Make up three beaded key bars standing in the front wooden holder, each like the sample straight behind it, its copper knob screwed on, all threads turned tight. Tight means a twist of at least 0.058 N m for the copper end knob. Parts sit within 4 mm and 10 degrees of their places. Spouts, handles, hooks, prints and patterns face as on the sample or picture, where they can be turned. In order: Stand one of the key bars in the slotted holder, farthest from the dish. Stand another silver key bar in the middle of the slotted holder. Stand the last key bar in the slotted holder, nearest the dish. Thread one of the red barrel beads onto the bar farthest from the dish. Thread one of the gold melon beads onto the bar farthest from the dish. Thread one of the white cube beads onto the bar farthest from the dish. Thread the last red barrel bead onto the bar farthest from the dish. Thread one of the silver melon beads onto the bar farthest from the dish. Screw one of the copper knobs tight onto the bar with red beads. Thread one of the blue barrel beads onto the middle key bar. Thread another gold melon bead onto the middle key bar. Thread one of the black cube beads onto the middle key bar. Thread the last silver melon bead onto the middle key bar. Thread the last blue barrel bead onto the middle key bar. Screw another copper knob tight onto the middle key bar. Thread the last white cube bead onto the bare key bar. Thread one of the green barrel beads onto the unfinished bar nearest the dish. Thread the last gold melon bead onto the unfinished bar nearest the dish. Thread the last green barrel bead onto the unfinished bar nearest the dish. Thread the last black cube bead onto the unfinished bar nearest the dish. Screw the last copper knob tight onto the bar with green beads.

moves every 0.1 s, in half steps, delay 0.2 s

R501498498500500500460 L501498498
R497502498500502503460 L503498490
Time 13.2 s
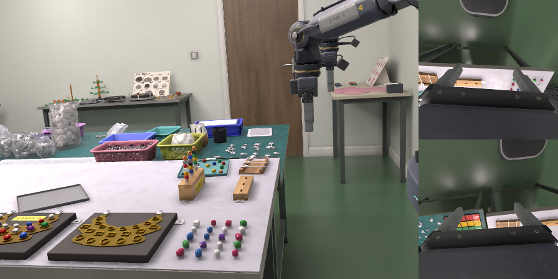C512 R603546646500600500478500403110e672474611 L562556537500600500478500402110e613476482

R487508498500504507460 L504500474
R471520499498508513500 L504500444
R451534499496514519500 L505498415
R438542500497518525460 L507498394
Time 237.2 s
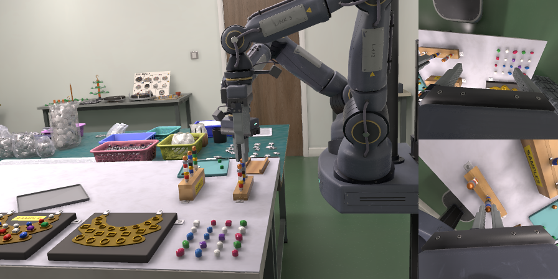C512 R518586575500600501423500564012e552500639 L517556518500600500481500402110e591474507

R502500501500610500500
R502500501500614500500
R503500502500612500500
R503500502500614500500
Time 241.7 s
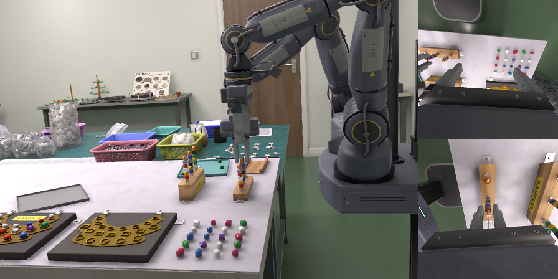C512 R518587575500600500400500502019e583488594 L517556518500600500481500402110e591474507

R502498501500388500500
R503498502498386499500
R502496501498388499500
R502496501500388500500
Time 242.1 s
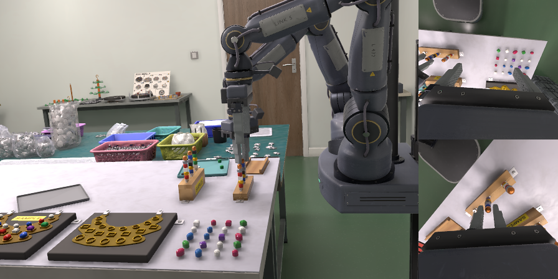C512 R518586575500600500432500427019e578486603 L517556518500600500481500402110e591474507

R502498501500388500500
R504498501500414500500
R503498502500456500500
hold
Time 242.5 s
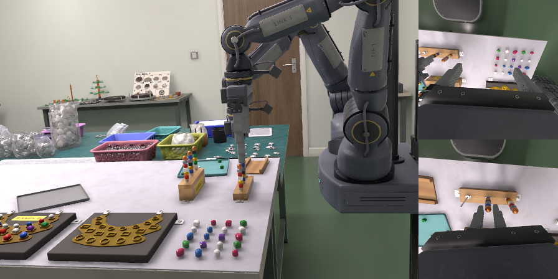C512 R518586574500600500507500400019e573485611 L517556518500600500481500402110e591474507

hold
hold
R502498501500500500487
hold
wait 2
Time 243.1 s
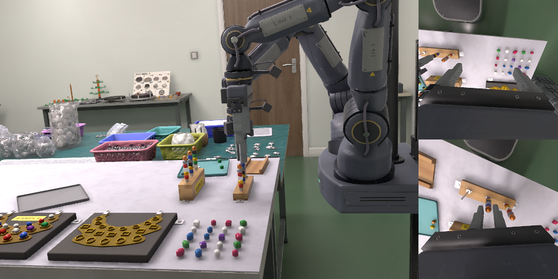C512 R518586575501600500526500404019e572485613 L517556518500600500481500402110e591474507

hold
hold
R502500501499526502500
R502500501499570502500
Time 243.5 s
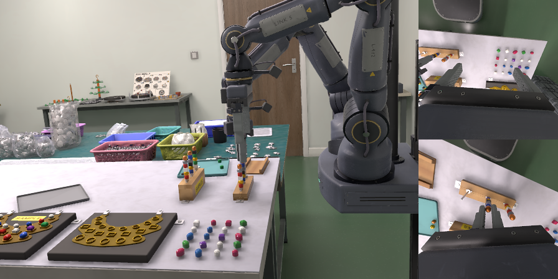C512 R518586575501600500526500404012e572485613 L517556518500600500481500402110e591474507

R503500502500602500500e522500459
R503500502501612498500
R502500501500612500500
R502502501500614500500
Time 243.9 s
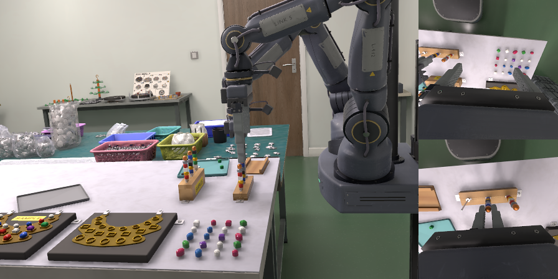C512 R518586575500600500474500404013e575485609 L517556518500600500481500402110e591474507

R502502501500614500500
R502502501500612500500
R503502502502616501500
R503502502502614501500
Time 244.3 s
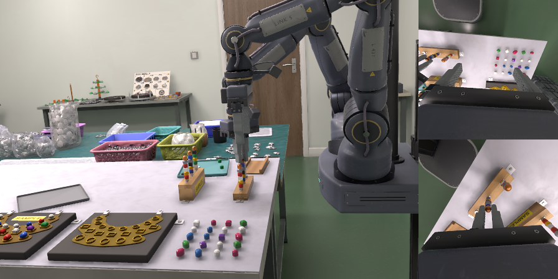C512 R518586575501600500411500454013e579486600 L517556518500600500481500402110e591474507

R503502502500614500500
R502502501500612500500
R502502501500586500500
R504500501500544500500
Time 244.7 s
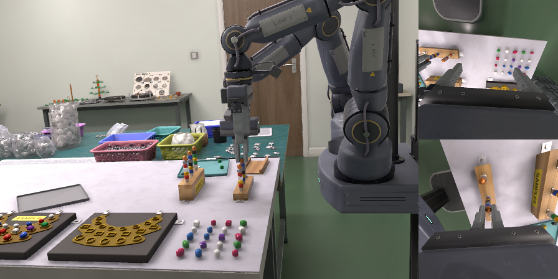C512 R518586575500600500407500536013e584489592 L517556518500600500481500402110e591474507

R503500502
hold
hold
R502500501500500500510
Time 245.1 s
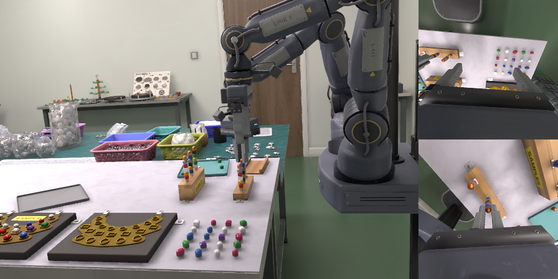C512 R518586574500600500421500562012e586490588 L517556518500600500481500402110e591474507

hold
hold
hold
hold
hold
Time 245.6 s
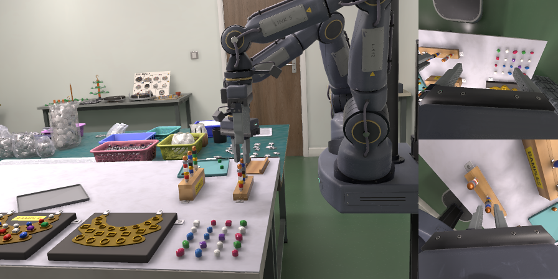C512 R518587574501600500421501562022e585490588 L517556518500600500481500402110e591474507

R503492502
R503478502
R497472510
R490478525500496500500
R476494547500492500500
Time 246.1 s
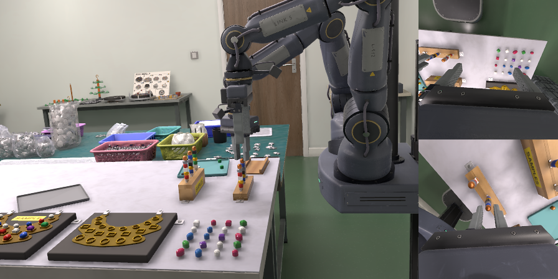C512 R518584575500600500421500562022e586490588 L517556518500600500481500402110e591474507

R463512569500488500500
R455524583500486500500
R453528589499486502500
R449528594499484502500e444516536
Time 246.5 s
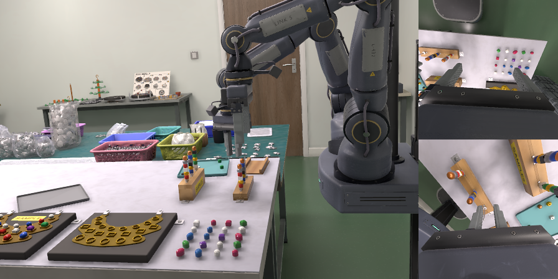C512 R511584586501600500418501557022e581489593 L517556518500600500481500402110e591474507

R451526593502484501500e444520536
R449528594502484501500e441524544
R452528591500486500500
R449528594500486500500
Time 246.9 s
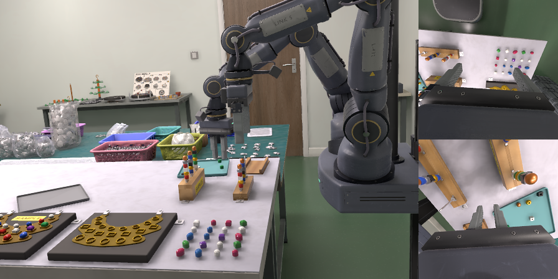C512 R500590605500600500412500547022e569492601 L517556518500600500481500402110e591474507

R449528594499484502500
R452528591499484502500
R454526588502486501500
R461520571502488501500
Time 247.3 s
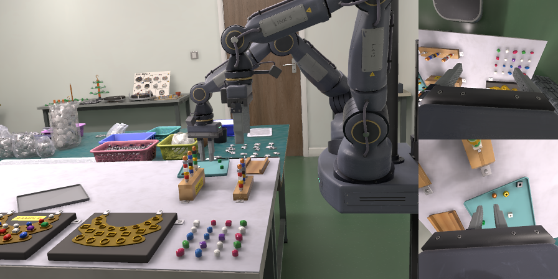C512 R489597625501600500407501536022e557498612 L517556518500600500481500402110e591474507

R475514549499492502500
R486508529499496502500
R497502510
R500498503
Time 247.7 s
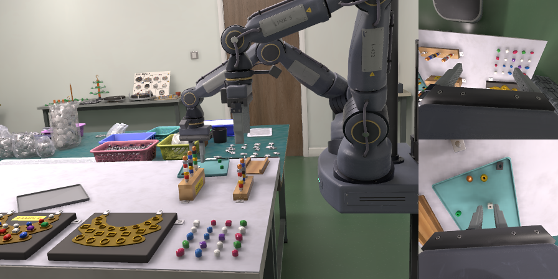C512 R481601638500600500404500529022e549505622 L517556518500600500481500402110e592474507

hold
hold
R502504501
R503510500
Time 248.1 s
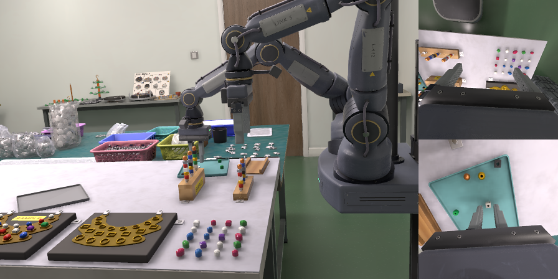C512 R481601639500600500404500529022e548506623 L517556518500600500481500402110e592474507

R503520500
R502526501500502500500
R502522501
R502514501
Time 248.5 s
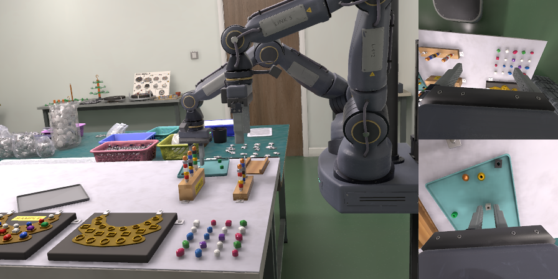C512 R481604639500600500404500529022e548507623 L517556518500600500481500402110e592474507

hold
hold
R503498500500500500478
hold
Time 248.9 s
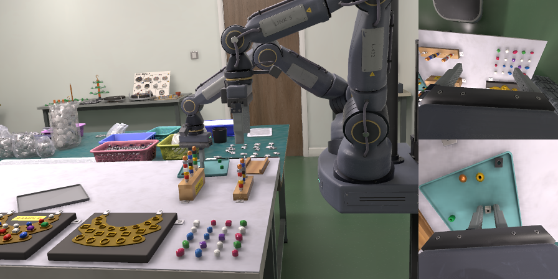C512 R481607639500600500404500530022e546509623 L517556518500600500481500402110e592474507

hold
hold
hold
hold
R502496501
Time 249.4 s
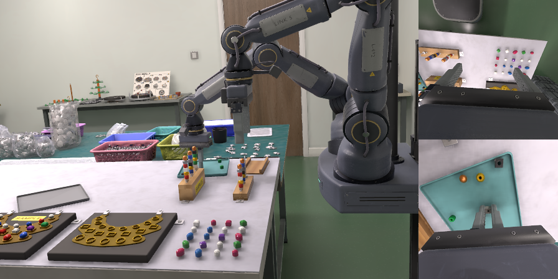C512 R481607639500600500404500530012e546509623 L517556518500600500481500402110e592474507

R502482501
R503468500
R513458489
R524456473500498500500
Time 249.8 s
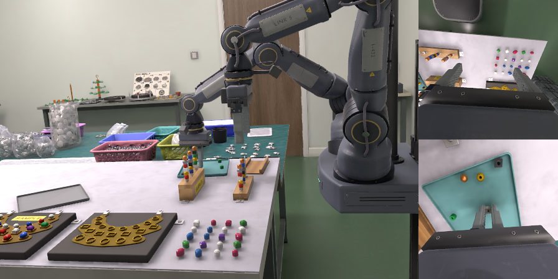C512 R481605639500600500405500530012e547508623 L517556518500600500481500402110e592474507

R543456450500496500500
R556458432500494500500
R563458422500492500500
R566456419500492500500
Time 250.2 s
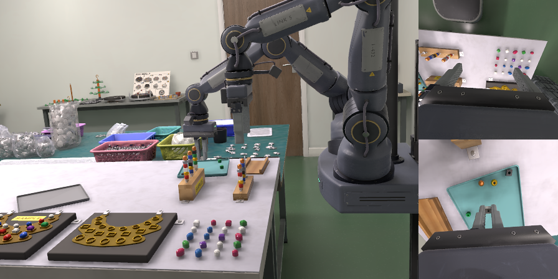C512 R487596631500600500404500528012e553500620 L517556518500600500481500402110e592474507

R567458420501492498500
R567458420500492497500
R568464419498494499500e566468463
R568472419500494500500
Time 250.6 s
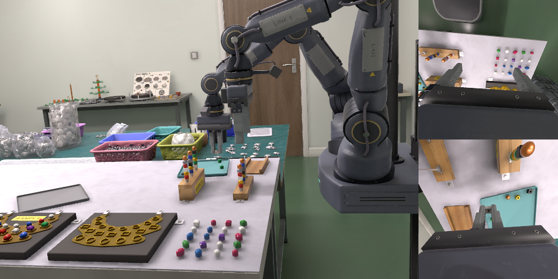C512 R501587614500600501402500522012e567490611 L517556518500600500481500402110e591474507

R568482416500492500500
R562492424498492499500
R548498443498494499500
R533498465
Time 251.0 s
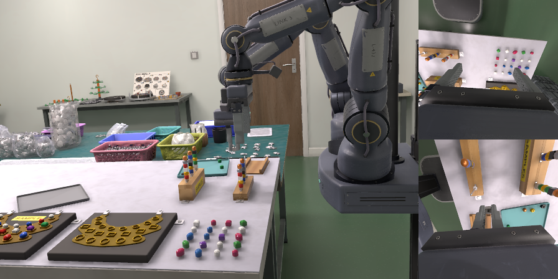C512 R515582596500600500401500516012e581484604 L517556518500600500481500402110e591474507

R517498483
hold
hold
hold
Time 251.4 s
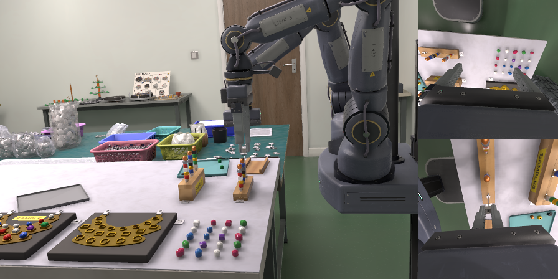C512 R521582589500600500401500515012e586482601 L517556518500600500481500402110e591474507

R502502501
R502508501
R502512501
R502514501
R502516501
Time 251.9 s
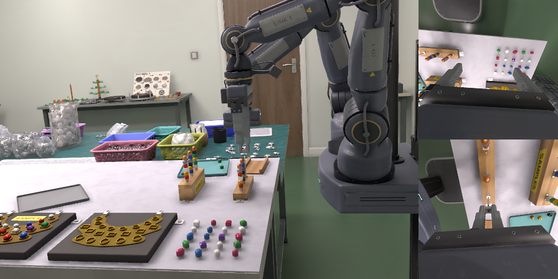C512 R521583589500600500401500515012e586482601 L517556518500600500481500402110e591474507

R503522502
R503534502
R503546502
R502550501
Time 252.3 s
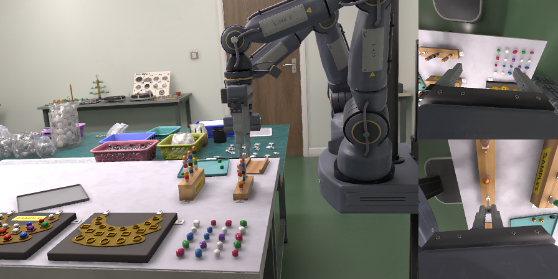C512 R521587589500600500401500515012e584484600 L517556518500600500481500402110e591474507

R502548501
R502538501
R502524501
hold
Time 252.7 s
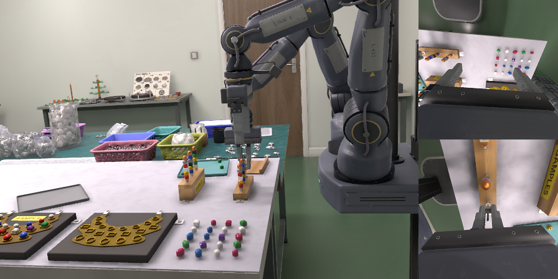C512 R521597589500600500401500515012e579488598 L517556518500600500481500402110e591474507

R503502502
hold
hold
R502498501500500500511
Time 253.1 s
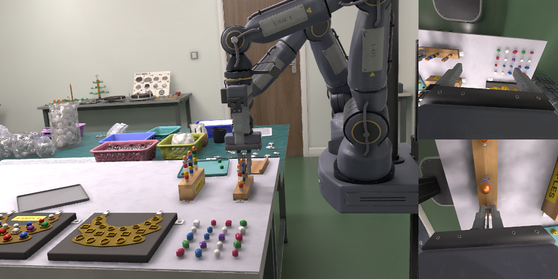C512 R521601589500600500401500515012e578489597 L517556518500600500481500402110e591474507

hold
hold
hold
R502496501
R502484501
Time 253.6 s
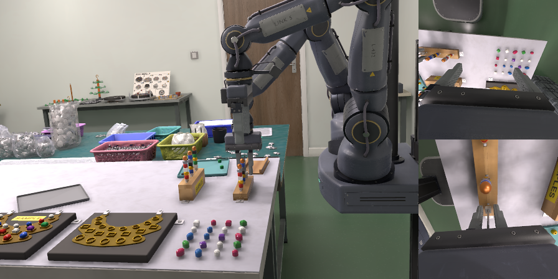C512 R521601589501600500401501515023e578489597 L517556518500600500481500402110e591474507

R502466501
R501440506500498500500
R498426516500496500500
R491444540500492500500
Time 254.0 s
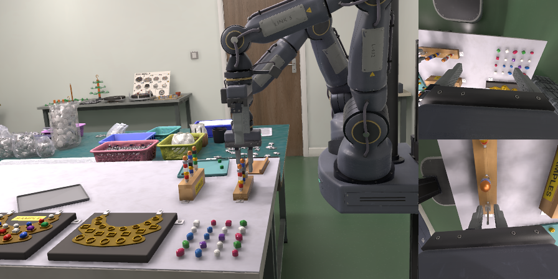C512 R521597589500600500401500515023e579487598 L517556518500600500481500402110e591474507

R484476567500486500500
R476504589500480500500
R474520602500476500500
R474526605500476500500
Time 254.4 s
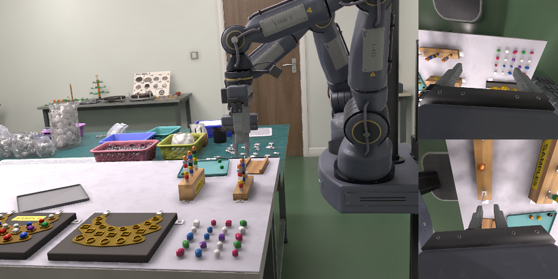C512 R518587597500600500400500509023e582483605 L517556518500600500481500402110e591474507

R473524606500476500500
R472524608500476503500
R471526605500476503500
R471526605500476500500
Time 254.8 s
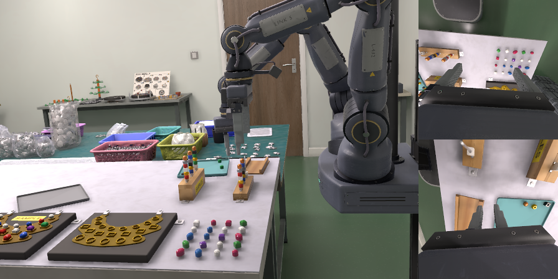C512 R512591619501600500400501491023e573484617 L517556518500600500481500402110e591474507

R473526606500476500500
R474524602500476500500
R474522597502478501500
R481516570500484500500
